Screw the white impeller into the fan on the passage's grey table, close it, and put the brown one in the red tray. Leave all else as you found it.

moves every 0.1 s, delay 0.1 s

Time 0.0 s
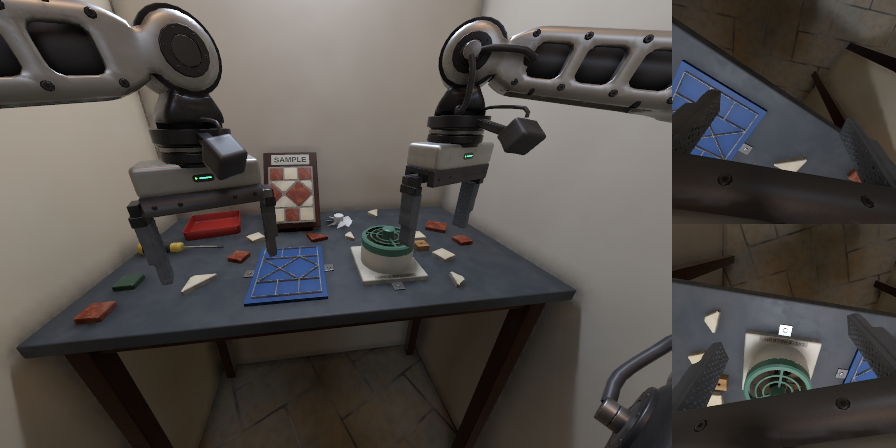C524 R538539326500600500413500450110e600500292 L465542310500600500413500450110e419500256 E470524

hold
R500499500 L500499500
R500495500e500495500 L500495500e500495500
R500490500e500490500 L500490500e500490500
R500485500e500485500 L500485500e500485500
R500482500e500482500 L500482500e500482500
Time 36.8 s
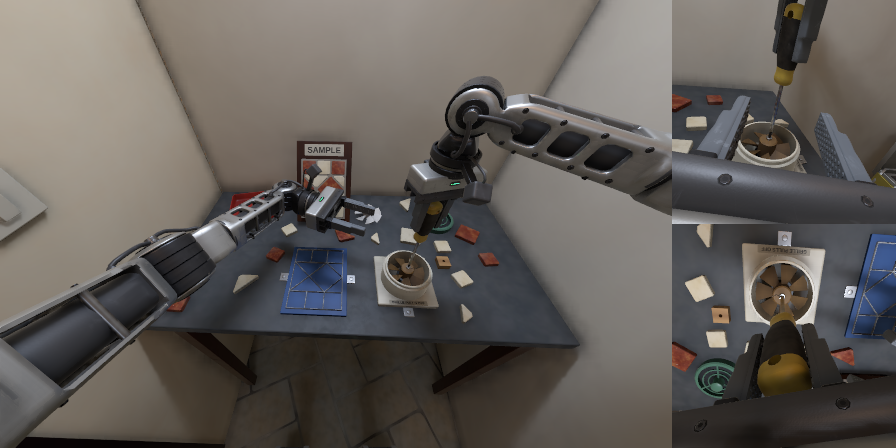C545 R544580327498600499404498472033e605535288 L519587338591500459459500409060e442568296 E500545

hold
R501502500
R501499500
R501495500500504500500
R500494500500524500500
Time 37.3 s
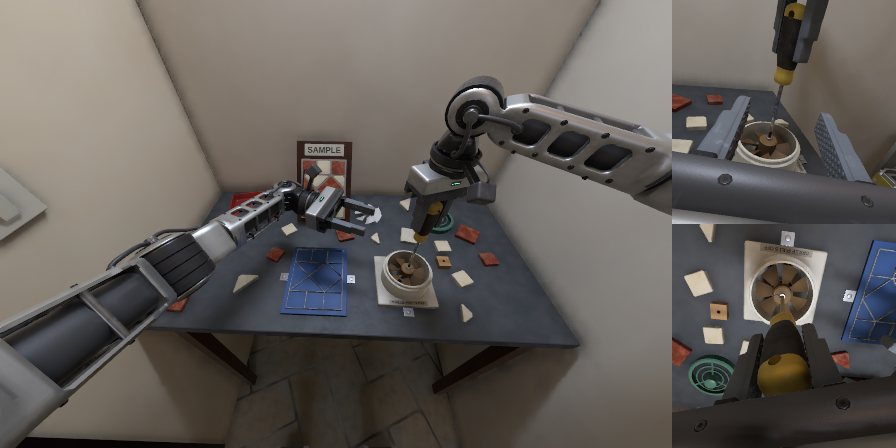C545 R544579327498600499404498471033e605535288 L519587338591500459459500409060e442568295 E500545

R500496500500546500500
R500498500500556500500
R500499500500559500500
R500500500500559500500e502497499
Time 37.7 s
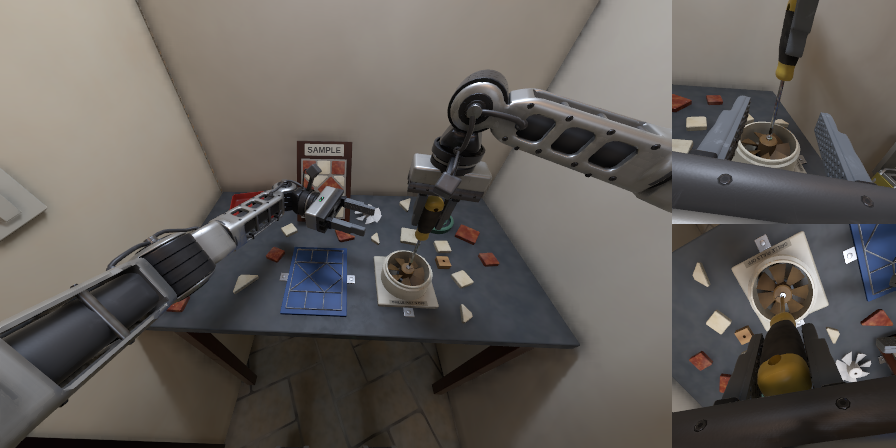C545 R544578327499600500410499544033e605535288 L519587338591500459459500409060e442568296 E500545

R500500500500559500500
R500500501500560500500
R500499501500560500500
R500500500500559500500
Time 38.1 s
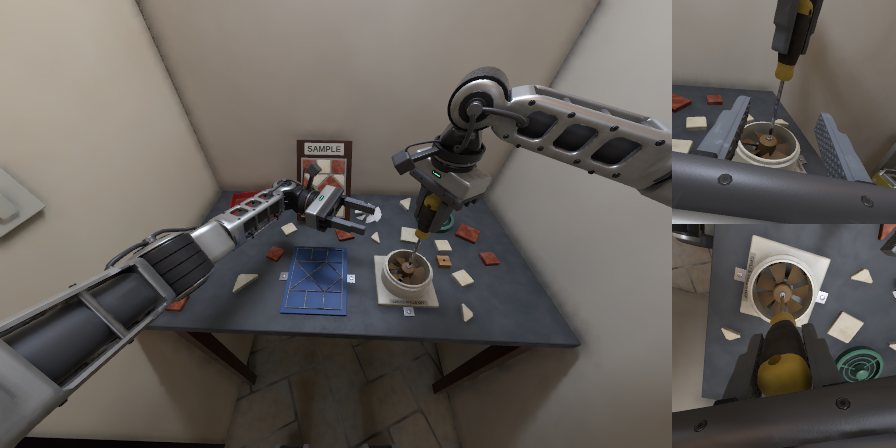C545 R544577327499600501466499594033e605534288 L519586338591500459459500409060e441568296 E500545

R500500500500559500500
R500500500500559500500
R500500500501560500500
R500500499501560500500
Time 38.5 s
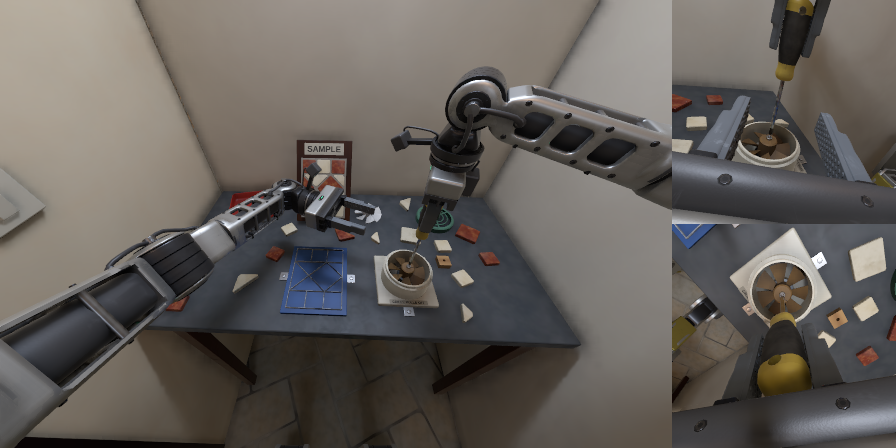C545 R544577327501600501549499587033e604534288 L519586338591501459459500409060e441568296 E500545

R500500499500559500500
R500500500500559500500e499498501
R500500500500559500500
R500499500500559500500
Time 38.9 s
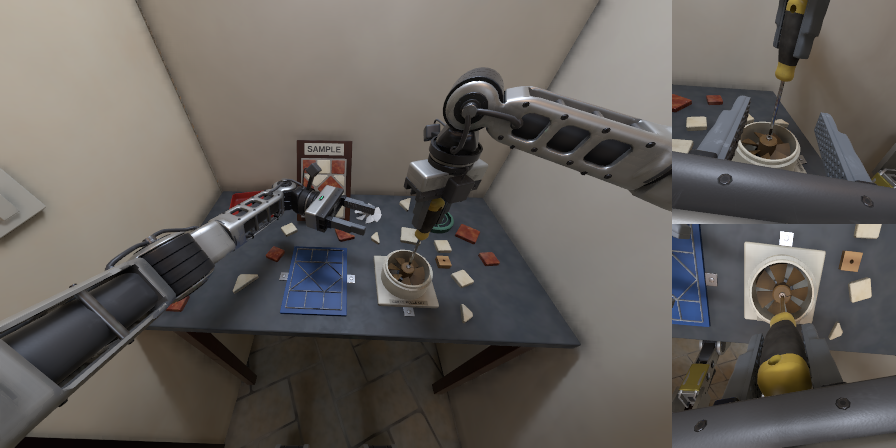C545 R544577327502600501598498518033e604535288 L519586338591500459459500409060e442569296 E500545

R500500499500560500500
R500500500500560500500
R500500500500559500500
R500499500500559500500
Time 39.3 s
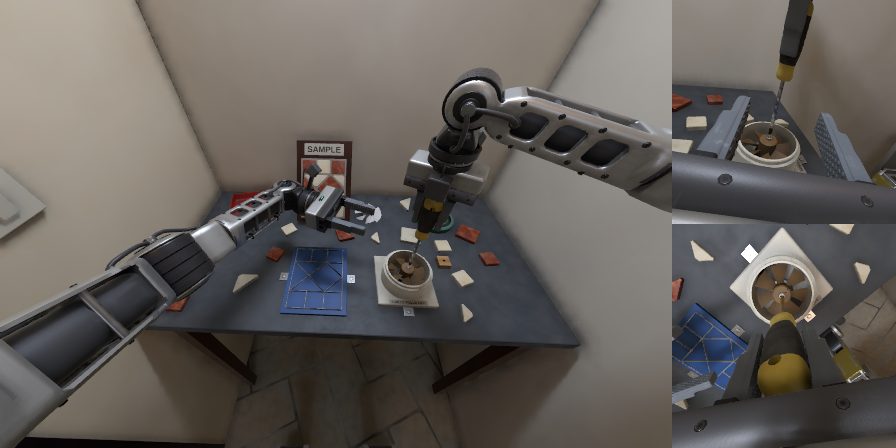C545 R544577327502600499577498437033e603535289 L519586338591500459459500409060e442568296 E500545

R500500499500555500500
R500503500500535500500e500499500
R500506500500514500500
R500506500
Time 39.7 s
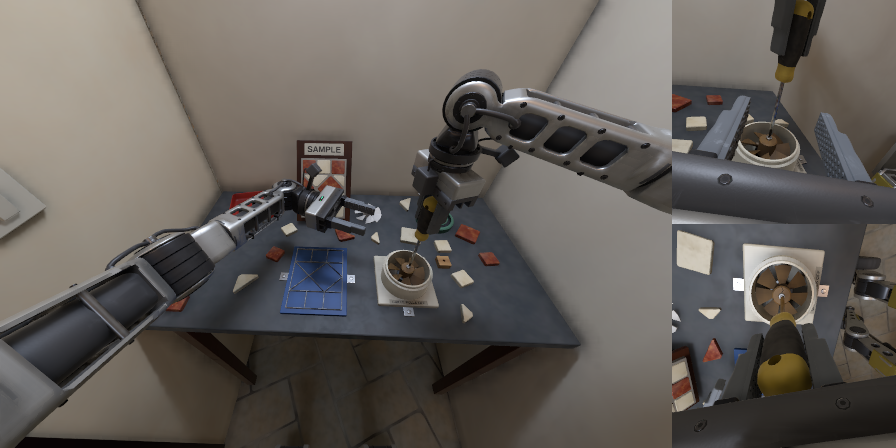C545 R544578327501600498525498403033e603535289 L519586338591500459459500409060e442568296 E500545

R500504500500496500500
R501503500500475500500
R501503500500454500500
R501503500500443500500
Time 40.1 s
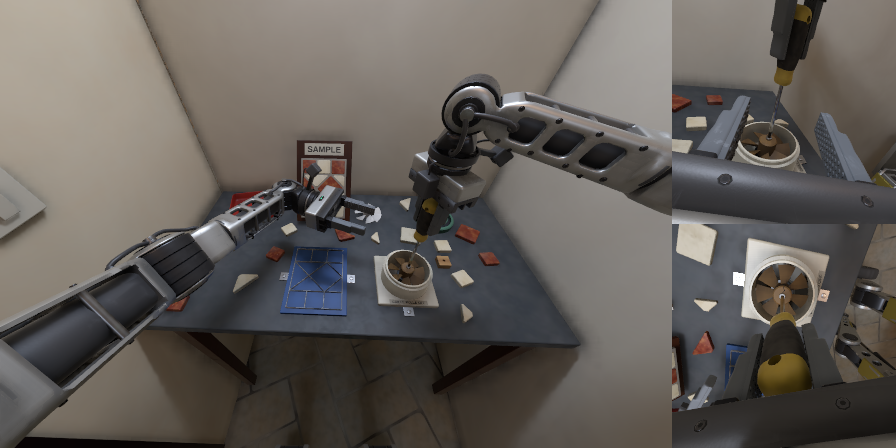C545 R544579327501600499546498411033e604536289 L519586338591500459459500409060e442568296 E500545

R500503500500440499500
R500503500500439499500
R500503500500439500500
R501503500500440500500
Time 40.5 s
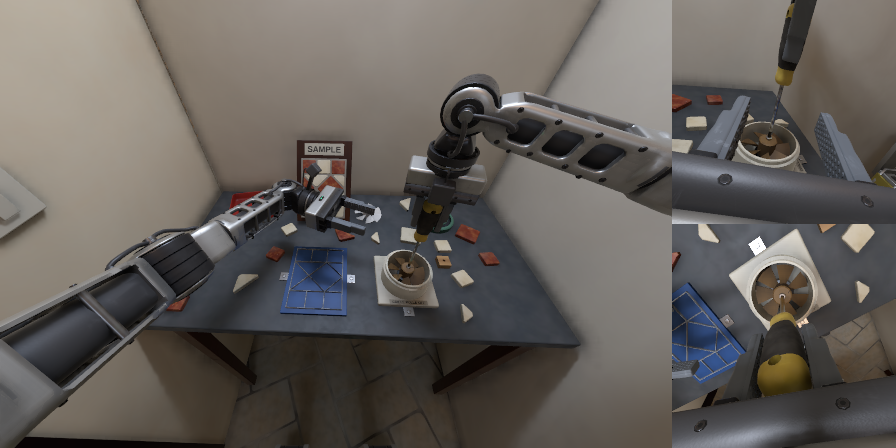C545 R544579327502600500597498476033e603536289 L519586338591500459459500409060e442568296 E500545

R501503500500440500500e501497499
R500503501500439500500
R500503501500439500500
R500503500500440500500
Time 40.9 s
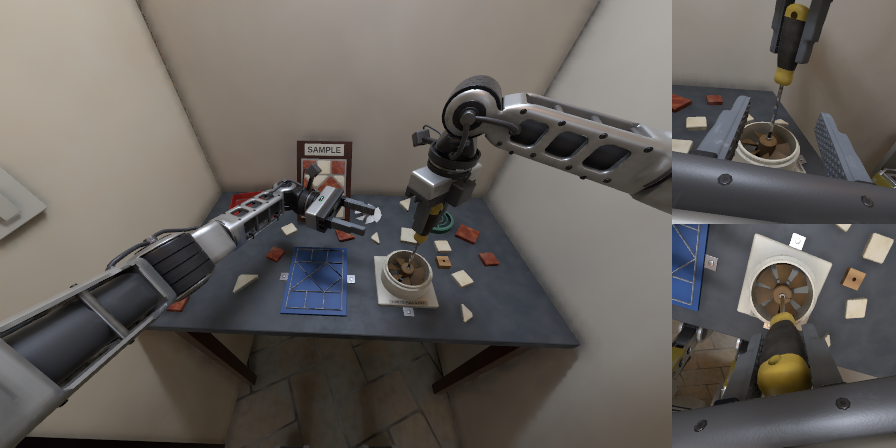C545 R544579327501600501581498559033e604535288 L519586338591500459459500409060e442568296 E500545

R500503500500440500500
R500503500500439500500
R500503500500439500500
R500503500500440500500
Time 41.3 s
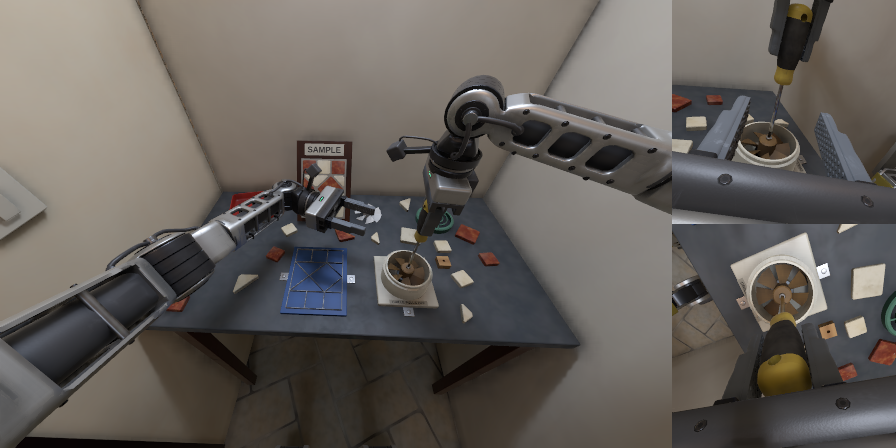C545 R544579327500600502507498600033e605535288 L519586338591500459459500409060e442568296 E500545

R500503500500440500500
R500503500499439500500
R500503500499439500500e499497501
R500503500500440500500
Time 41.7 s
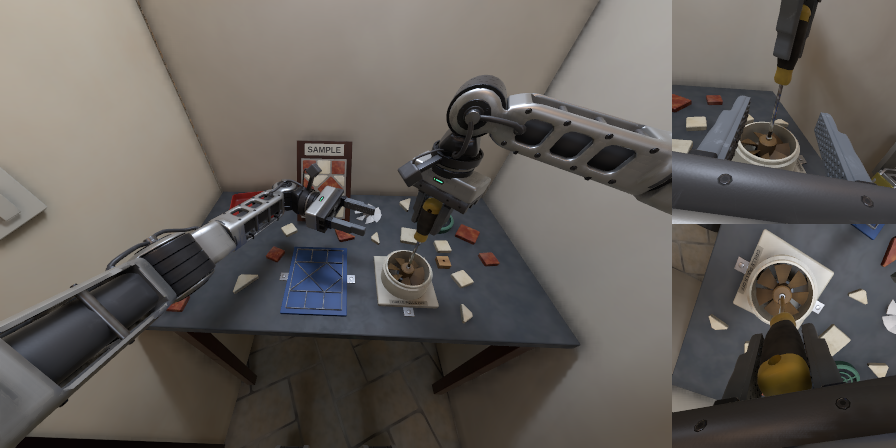C545 R544579327498600501428498570033e605535287 L519586338591500459459500409060e442568296 E500545

R500503499500440500500
R500503499500439500500
R500503500500443500500
R500503500499464500500
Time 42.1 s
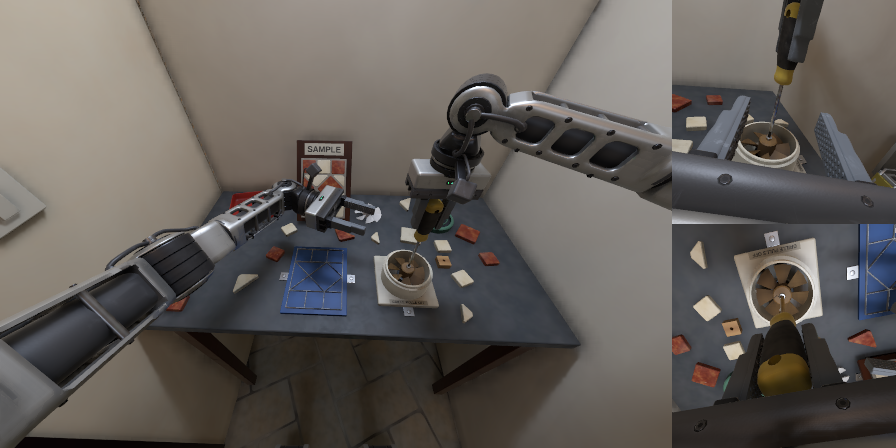C545 R544579327498600500400498490033e605534287 L519586338591500459459500409060e442568296 E500545

R500503500499486500500
hold
R500503499500499500500
hold
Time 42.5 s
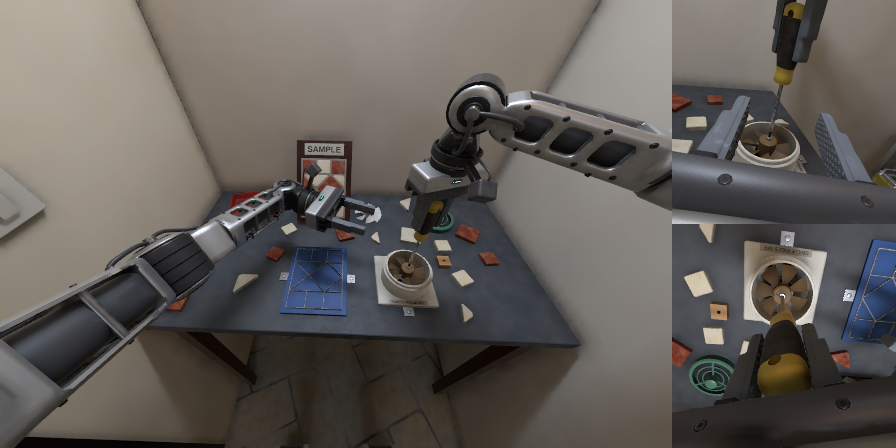C545 R544579327498600499405498470033e605534288 L519586338591500459459500409060e442568296 E500545

hold
R500499500
R500495500499503500500
R500494500499524500500
R500496500500546500500
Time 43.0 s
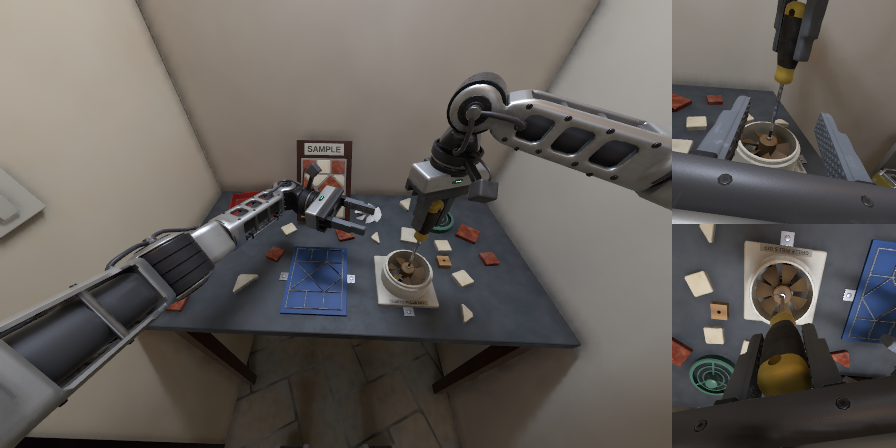C545 R544578327498600499404498471033e605534287 L519586338591500459459500409060e442568295 E500545

R500498500500557500500
R500499500500559500500e500496500
R500500500500559500500
R500500501500559500500
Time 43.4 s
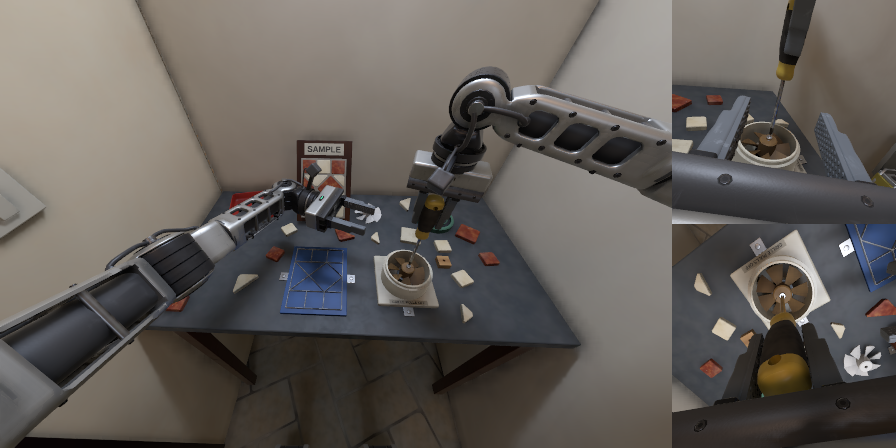C545 R544577327498600500410498544033e605533287 L519586338591501459459500409060e442568296 E500545

R500500500500559500500
R500500500500559500500
R500500500500559500500
R500500500500560500500
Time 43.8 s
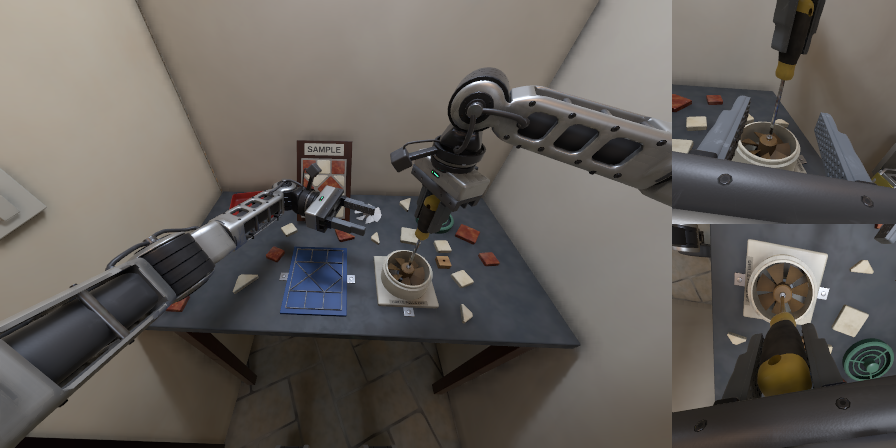C545 R544577327499600501476498597033e605533288 L519586338591500459459500409060e442568296 E500545

R500499500500560500500
R500499500500559500500
R501500500500559500500e499496501
R501500500500560500500
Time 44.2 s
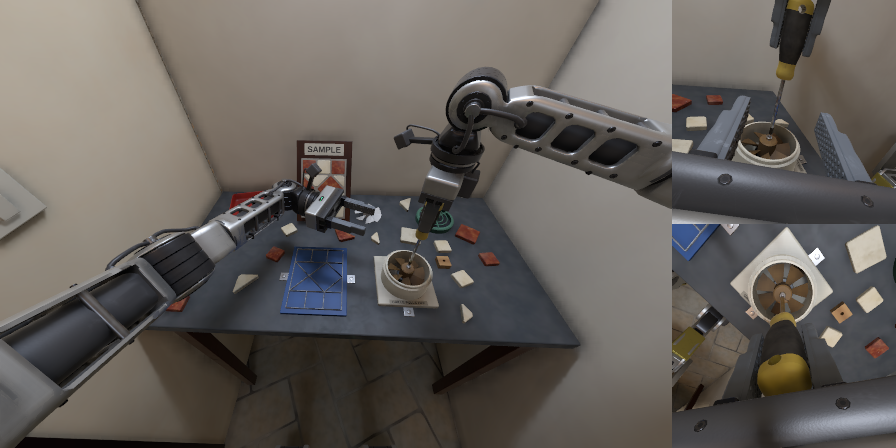C545 R544577327501600501567499574033e604533288 L519586338591500459459500409060e442568296 E500545

R500500500500560500500
R500500499500559500500
R500500500500559500500
R500500500500559500500
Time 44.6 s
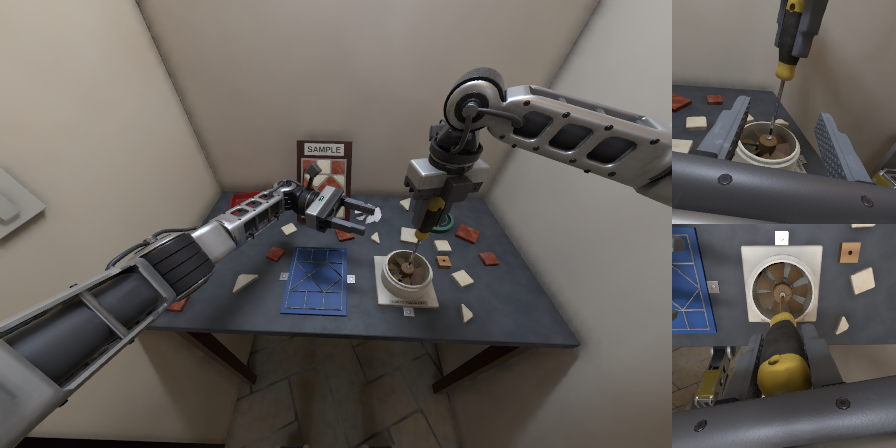C545 R544577327501600500600499508033e604533288 L519586338591500459459500409060e442568296 E500545

R500500500500560500500
R500499500500560500500
R500499500500559500500
R500501499499555500500e500498500
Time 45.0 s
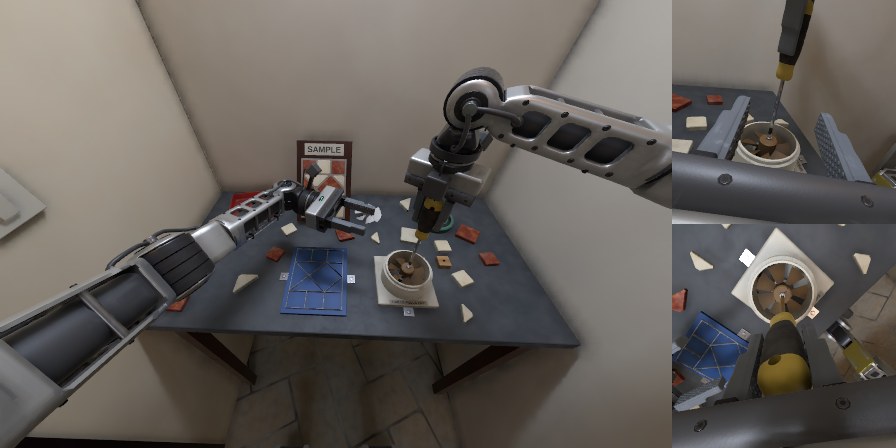C545 R545577327501600499570499428033e604534288 L519586338591500459459500409060e442568296 E500545

R500504499499535500500
R500506500500514500500
R500506500
R500504500500496500500
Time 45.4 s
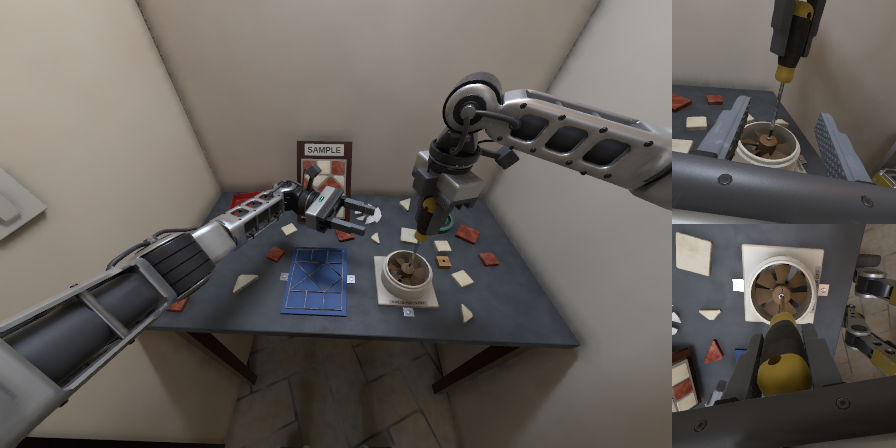C545 R544579327500600498524498403033e604534288 L519586338591500459459500409060e442568296 E500545

R500503500500475500500
R500503500500453499500
R500503500500442500500
R501503500500440500500
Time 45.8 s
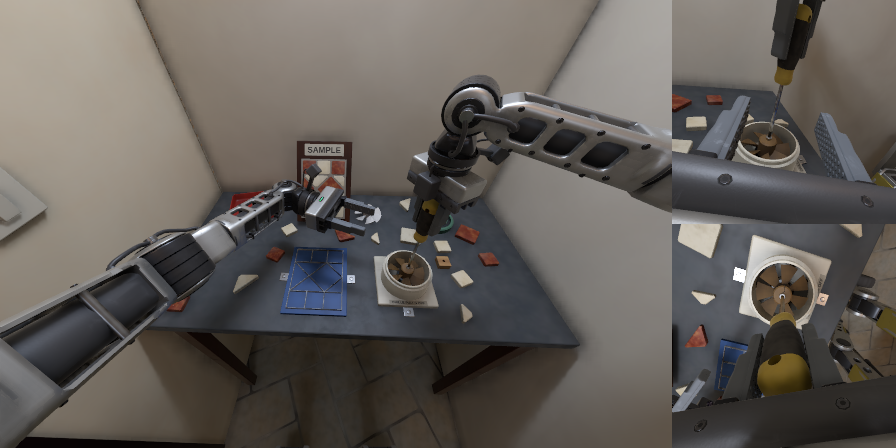C545 R544579327501600499555498416033e604535289 L519586338591501459459500409060e442568296 E500545

R501503500500440500500
R500503500500440500500
R500503500500440499500
R500503500500439500500
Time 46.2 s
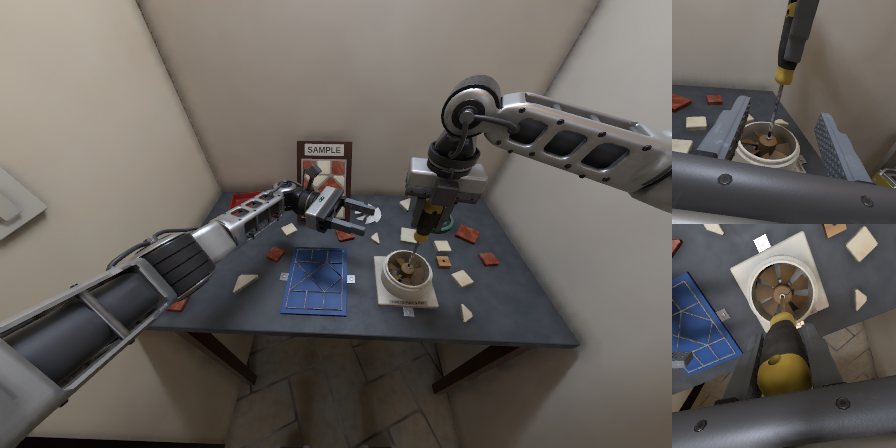C545 R544579327501600500599499487033e604535288 L519586338591500459459500409060e442568296 E500545

R501503501500439500500e501498499
R500503501500440500500
R500503500500440500500
R500503500500439500500
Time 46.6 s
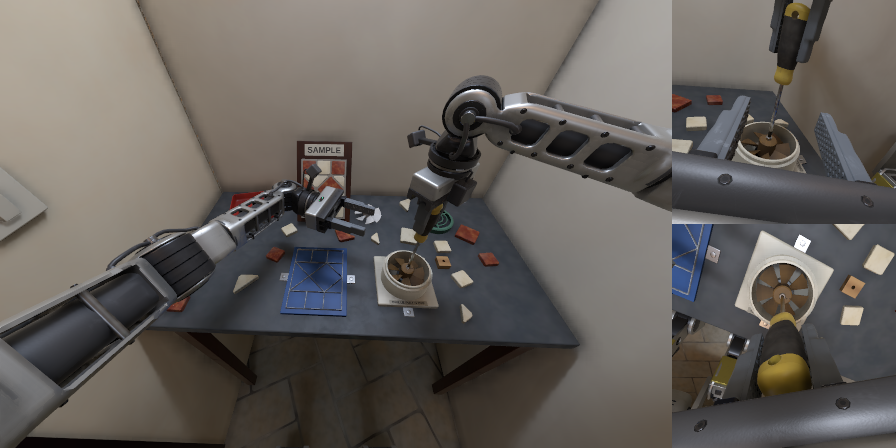C545 R544579327501600501574499567033e604534288 L519586338591500459459500409060e442568296 E500545

R500503500500439500500
R500503500500440500500
R500503500500440500500
R500503500500439500500
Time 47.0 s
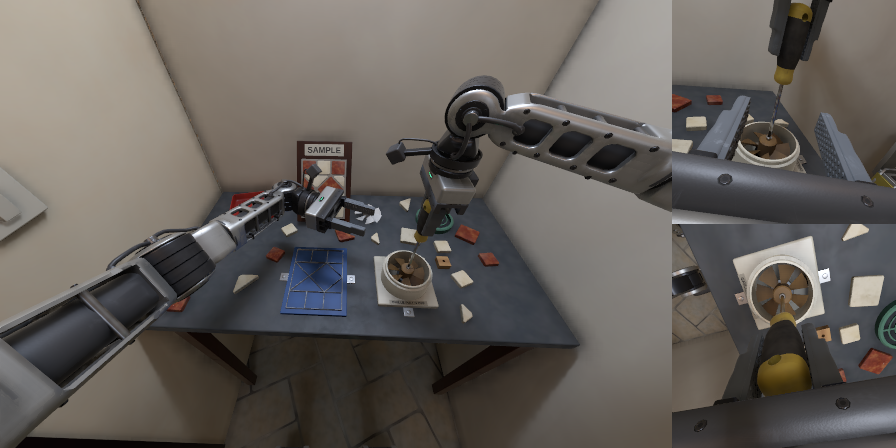C545 R544579327499600502496498600033e605534288 L519587338591500459459500409060e442568296 E500545

R500503500500439500500
R500503500500440500500e500499500
R500503500500440500500
R500503500500439500500
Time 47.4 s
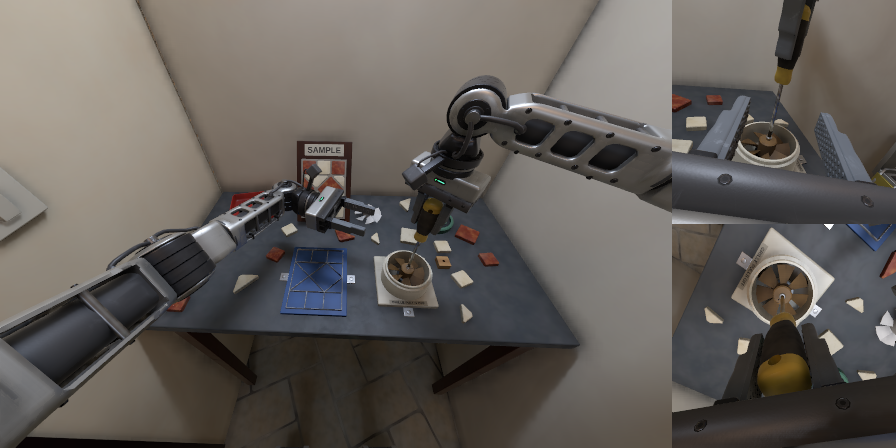C545 R544579327498600501421498562033e605534287 L519586338591500459459500409060e442568296 E500545

R500503500500439500500
R500503499500444500500
R500503499500464500500
R500503500500485500500
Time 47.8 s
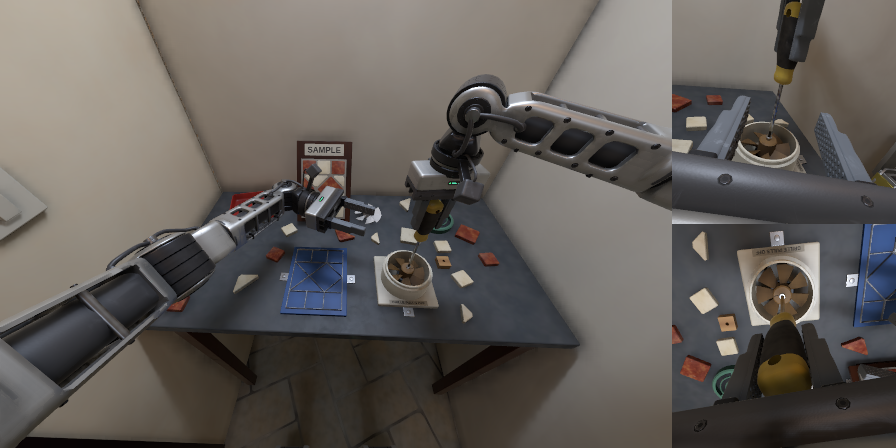C545 R544579327498600500402498482033e605534287 L519586338591500459459500409060e442568296 E500545

hold
hold
R500498500
R500495500500504500500
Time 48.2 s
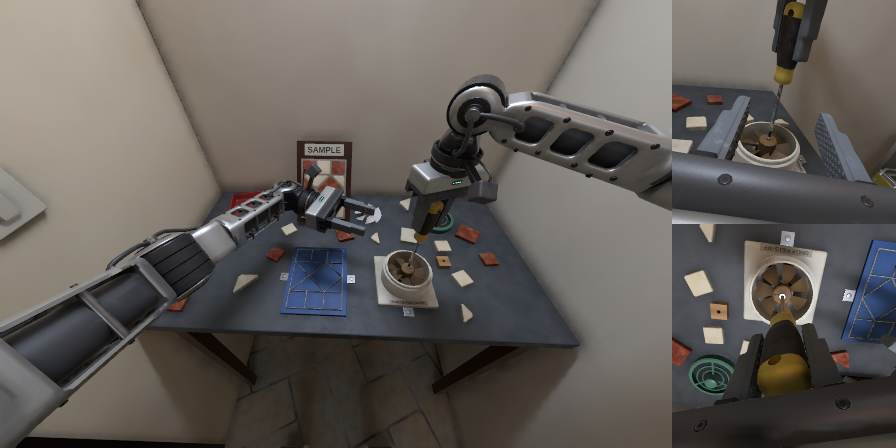C545 R544579327498600499405498469033e605534288 L519586338591500459459500409060e442568296 E500545

R500494500500524500500
R499496500500545500500e499495501
R499498500500556500500e499495501
R500499500500559500500
